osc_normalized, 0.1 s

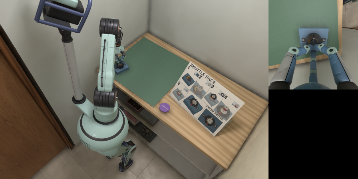R 359 292 97, -3 -10 -99, -74 67 -5, 4, tips 0 -9 146, 8 4 146, -10 6 146. Base. Camera -386 -577 1281, 43 40 -81, 69 -73 0

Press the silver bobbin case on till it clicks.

[0.000, 0.003, -0.016, -0.029, 0.009, -0.001, 1.00, 0.000, 0.000, 0.000, 0.000, 0.000, 0.000, 0.000, 0.000, 0.000, 0.000, 0.000, 0.000]
